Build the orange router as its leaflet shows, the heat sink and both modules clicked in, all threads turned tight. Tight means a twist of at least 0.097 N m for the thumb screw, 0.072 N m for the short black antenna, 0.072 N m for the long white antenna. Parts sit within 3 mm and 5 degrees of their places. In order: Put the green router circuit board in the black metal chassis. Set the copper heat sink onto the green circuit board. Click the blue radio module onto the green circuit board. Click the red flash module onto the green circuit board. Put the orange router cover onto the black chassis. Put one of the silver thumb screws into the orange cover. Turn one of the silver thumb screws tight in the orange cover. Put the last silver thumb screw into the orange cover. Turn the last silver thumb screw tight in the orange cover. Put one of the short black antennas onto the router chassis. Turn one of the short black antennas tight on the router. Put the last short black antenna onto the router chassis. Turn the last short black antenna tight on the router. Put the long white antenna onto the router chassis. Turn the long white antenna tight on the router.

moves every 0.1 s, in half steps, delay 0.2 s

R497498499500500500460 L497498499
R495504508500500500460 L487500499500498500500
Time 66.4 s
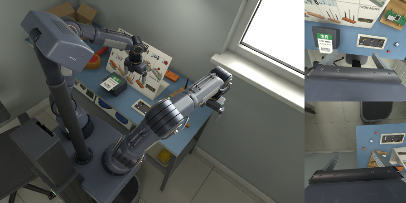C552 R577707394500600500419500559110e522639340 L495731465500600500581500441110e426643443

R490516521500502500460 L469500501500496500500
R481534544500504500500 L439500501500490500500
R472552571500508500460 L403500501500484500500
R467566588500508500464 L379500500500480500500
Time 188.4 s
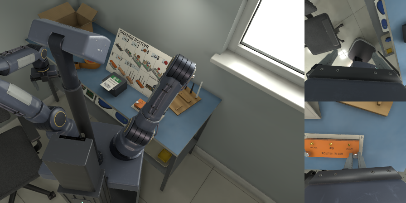C552 R529774433500600500585500448014e540645399 L386732441500600500595500531110e373641371

R501500497500550500505e486496504
R499500498500594500500
R499500498500616500500
R499502498500616500500
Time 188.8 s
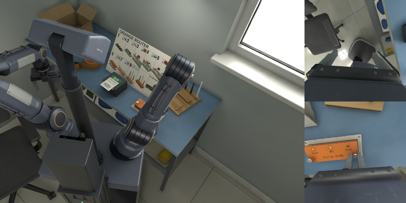C552 R529774433500600500569500428014e539645400 L386732441500600500595500531110e373641371

R501502497500616500500
R501504497500618500500e469494518
R501504497500620500500
R501504497500618500500
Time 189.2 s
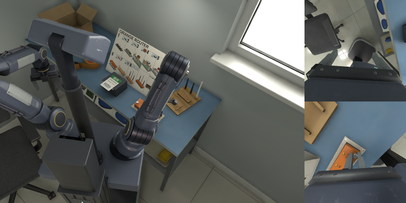C552 R529774433500600500489500401014e534644402 L386732441500600500595500531110e373642371

R501504497500620500500
R501504497500620500500
R501502497498620501500
R500502496498620501500
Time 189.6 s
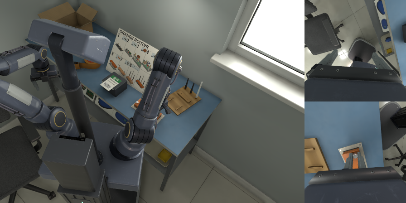C552 R529774433500600501417500445014e527643404 L386733441500600500595500531110e373641371

R500502496500622500500
R500502496500622500500
R500502496498620501500e454504525
R500502496498618501500
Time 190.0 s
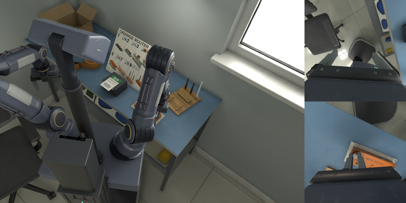C552 R529774433500600501405500530014e520642407 L386732441500600500595500531110e373641371

R498502497500620500500
R499502498500620500500
R501502497498616501500
R501502497498620501500
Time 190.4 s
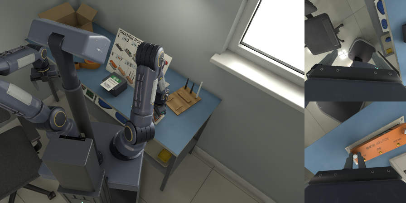C552 R529774433500600501463500593014e510643411 L386732441500600500595500531110e373641371

R499502498500618500500
R499502498500616500500
R499502498500618500500
R499502498499618498500
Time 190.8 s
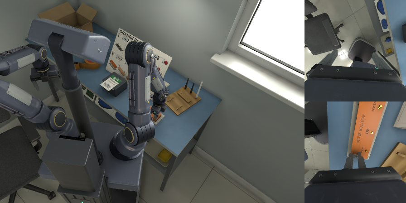C552 R529774433500600500549500587014e500645416 L386732441500600500595500531110e373641371

R500502500499618498500
R502502499500620500500
R502502499500620500500
R501502497500618500500
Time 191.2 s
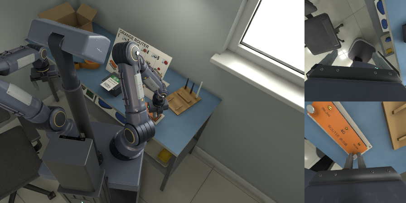C552 R529774433500600500598500518014e488651421 L386732441500600500595500531110e373641371

R501502497500620500500
R501502497500612500510
R501502497500572500507
Re483516506
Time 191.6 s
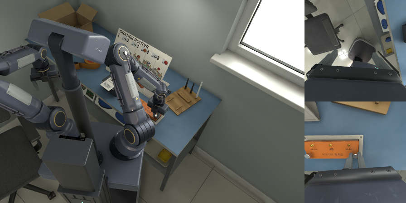C552 R529774433500600500577501436014e477658427 L386732442500600500595500531110e373641371

hold
R501500497
R501498497500500500500
hold
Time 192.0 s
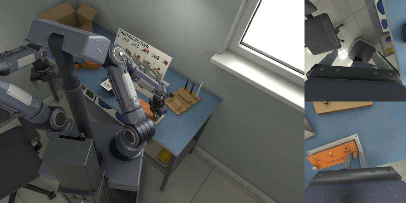C552 R529775433500600500561500421021e473662428 L386733442500600500595500531110e373642371

R501500497
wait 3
R501500497500450500500
R501500497500402500500
R502498499500382500500
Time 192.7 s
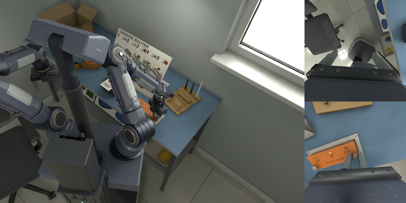C552 R529775433500600500564500423021e473662428 L386733442500600500595500531110e373642371

R502498499500382500500
R500498500500378500500
R501498497500380500500
R501498497500380500500
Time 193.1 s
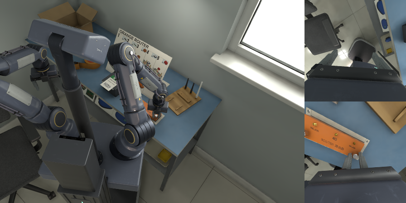C552 R529775433500600500600500499021e482654424 L386733442500600500595500531110e373642371

R499500498500382500500
R500500500500384500500
R502498499500380500500
R502498499500382500500
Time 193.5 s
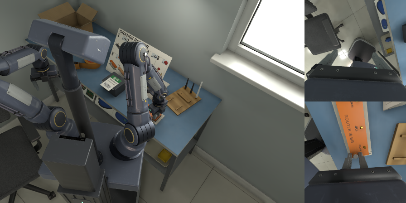C552 R529775433500600500564500577021e495647418 L386732442500600500595500531110e373642371

R501498497500380500500
R501498497500382500500
R501498497500382500500
R499500498500384500500
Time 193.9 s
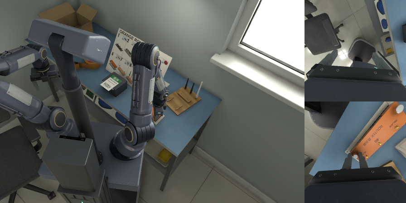C552 R529774433500600500479500598021e506644413 L386732442500600500595500531110e373642371

R499500498500382500500e536496489
R502498499500384500500
R501498497500382500500
R501500497500384500500
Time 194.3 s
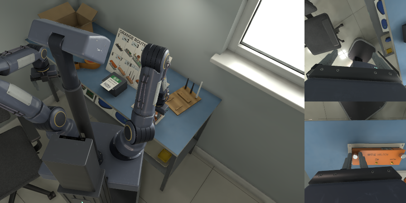C552 R529774433500600500411500546021e515642409 L386732442500600500595500531110e373642371

R499500498500384500500
R500498500500384500500
R502498499500384500500
R501498497500382500500
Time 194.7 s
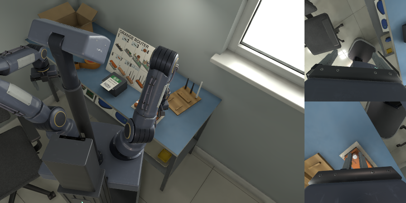C552 R529774433500600500408500461021e524642406 L386732441500600500595500531110e373641371

R499498498500380500500
R499498498500384500500
R500498500502382499500e521504491
R502500499502384499500
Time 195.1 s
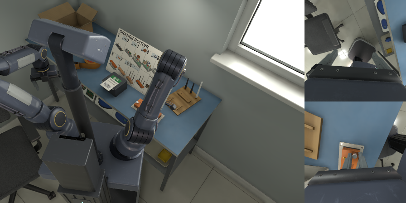C552 R529774433500600500473500404021e531643403 L386732441500600500595500531110e373641371

R499500498500380500500
R499498498500382500500
R499498498500390500489
R501500497500432500500
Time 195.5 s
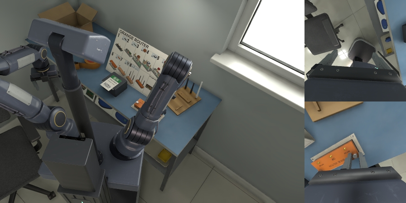C552 R529774433500600500557500418021e536644401 L386732442500600500595500531110e373641371

hold
hold
R499498498500500500500
hold
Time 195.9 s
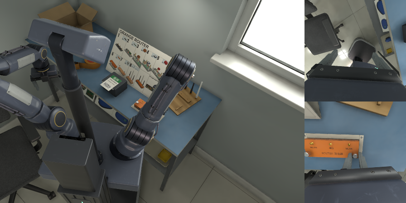C552 R529774433500600500585500448014e539645400 L386732441500600500595500531110e373641371

R500498500500508500500
R500500500500550500496
R499500498500594500500
R501500497500614500500
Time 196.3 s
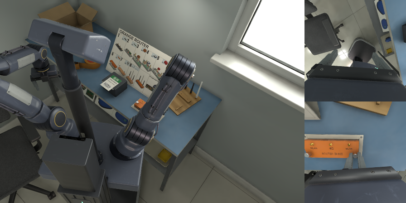C552 R529774433500600500582500442013e539645400 L386732441500600500595500531110e373641371

R501502497500618500500e468494513
R501502497500620500500
R501504497500618500500
R501504497500618500500
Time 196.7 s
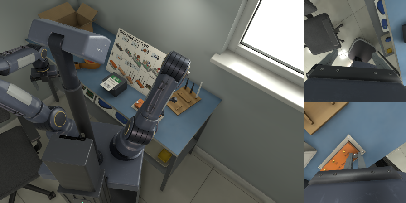C552 R529774433500600500511500401014e535644401 L386733441500600500595500531110e373641371

R501504497500616500500
R501504497498620501500
R500504496498620501500
R500504496498618501500
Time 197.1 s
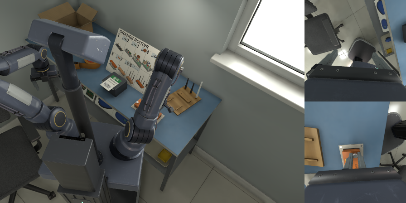C552 R529774433500600501430501428014e528643404 L386732441500600500595500531110e373641371

R500502496498618501500
R500502496498618501500
R500502496500616500500e454502525
R500502496499618498500
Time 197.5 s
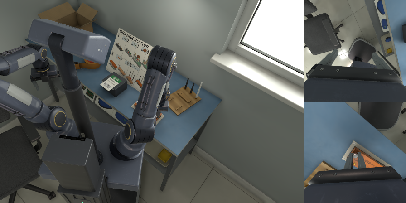C552 R529774433500600501400500509014e522642407 L386733442500600500595500531110e373641371

R500502496498618501500
R498502497498618501500
R499502498500620500500
R499502498500618500500
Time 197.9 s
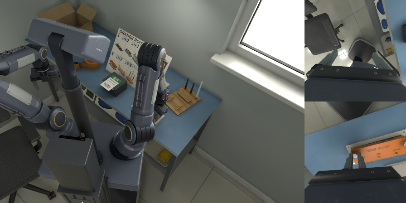C552 R529774433500600500444500583014e512642411 L386733442500600500595500531110e373641371

R499502498500620500500
R499502498500618500500
R499502498500620500500
R499502498500618500500
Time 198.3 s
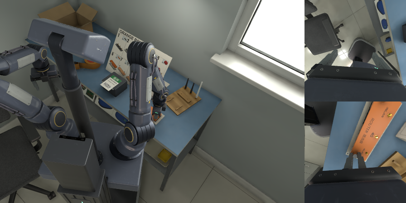C552 R529774433500600500529500596014e502644415 L386732441500600500595500531110e373641371

R499502498500620500500
R500502500500618500500
R500502500500618500500
R502502499500620500500
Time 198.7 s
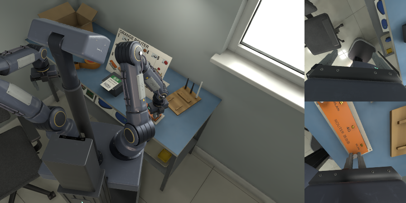C552 R529774433500600500592500539014e490649420 L386732441500600500595500531110e373641371

R502502499500618500500
R501502497500618500500e448544522
R501500497500610500510
R501500497500568500506
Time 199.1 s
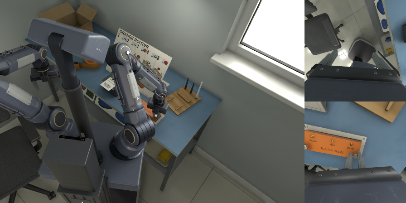C552 R529775433500600500588500452014e479657426 L386732442500600500595500531110e373641371

R501500497499526498500
hold
R501500497500500500500
hold
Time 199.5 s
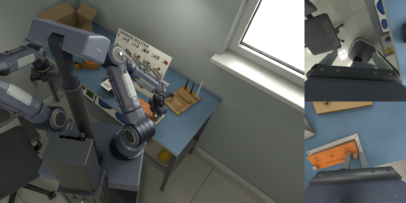C552 R529775433500600500561500421024e473662428 L386732442500600500595500531110e373642371

hold
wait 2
R501484497
R503466501500496500500
R513450516500474500500
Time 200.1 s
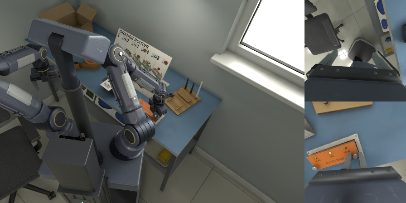C552 R529775433500600500561500421020e473662428 L386732442500600500595500531110e373641371

R525444531500450500508
R538456544500430500500
R544472553500418500500
R546480556500410500500
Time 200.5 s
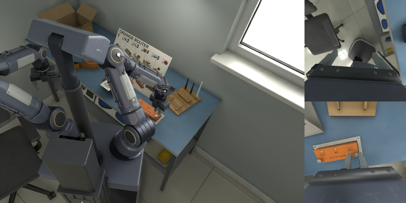C552 R532765436500600500575500434020e472658423 L386733441500600500595500531110e373641371

R546482556500408500500
R545482554500412500500e560488511
R546480556500410500500e560492511
R546482556501410502500e563494509
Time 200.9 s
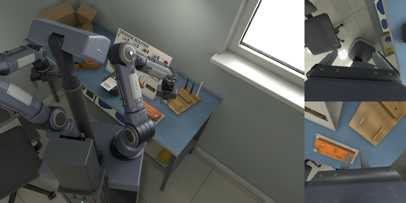C552 R541760448500600500600500492028e485653424 L386732442500600500595500531110e373641371

R546482556503410501500
R545482554502412499500
R546480556502410499500
R544482557500410500500
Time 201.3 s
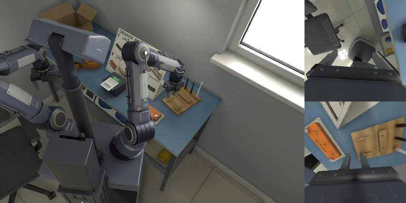C552 R551756460500600500583500556028e498652426 L386733442500600500595500531110e373641371

R545482554500412500500
R545482554500412500500
R545482554501412502500
R544482557501410502500e549528521
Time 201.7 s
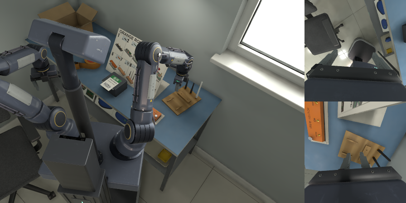C552 R561753473500600499530500596028e511653428 L386732442500600500595500531110e373641371

R543482556502412499500e544532524
R542482554502412499500e546534523
R541484549500418500500
R535488544500428500500
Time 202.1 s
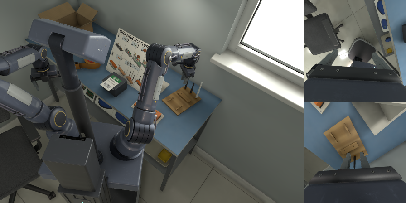C552 R571749485500600500464500593028e522659432 L386732442500600500595500531110e373641371

R526496533502446499500
R515506519502466499500
R507512507500484500500
R501510502
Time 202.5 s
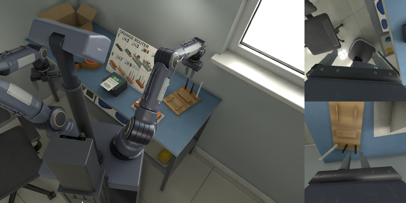C552 R578747495500600500422500563028e531667436 L386732442500600500595500531110e373641371

hold
hold
hold
hold
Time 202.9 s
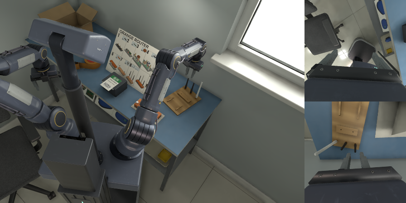C552 R579749496500600499418500557028e532669437 L386732442500600500595500531110e373641371

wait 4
R499510498
R499524498
R500538496
R500542496
R499536498
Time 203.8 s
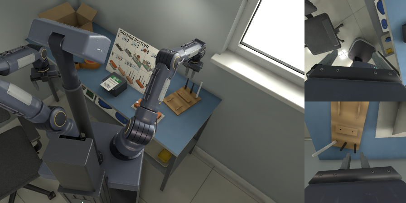C552 R579751496500600500418500557028e533669438 L386732441500600500595500531110e373641371

R499524498
R499512498
hold
hold
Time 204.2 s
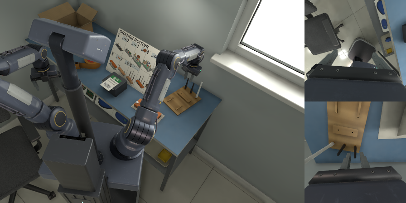C552 R579759496500600499418500557028e533672439 L386732442500600500595500531110e373641371

hold
R501498497502500499472
hold
R499498498
hold
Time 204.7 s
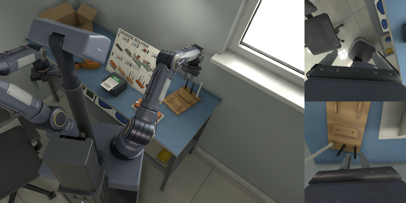C552 R579760496500600500418500557028e533672439 L386732442500600500595500531110e373641371

hold
hold
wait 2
R501488497
R499476498
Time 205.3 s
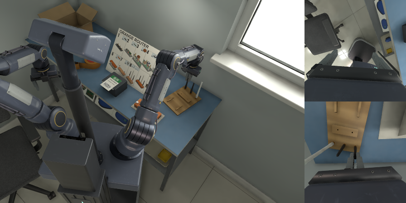C552 R579759496501600500418500557006e533672439 L386732442500600500595500531110e373641371

R497462495500496500500
R492456491500486500500
R474458479500462500500
R456466464500438500500
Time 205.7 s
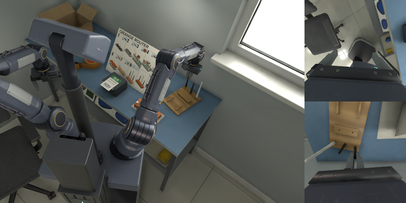C552 R579754495501600500417500555006e533670438 L386732442500600500595500531110e373641371

R445476455498420501500e480444454
R441486453498414501500
R441490453500414500500
R442490451500414500500
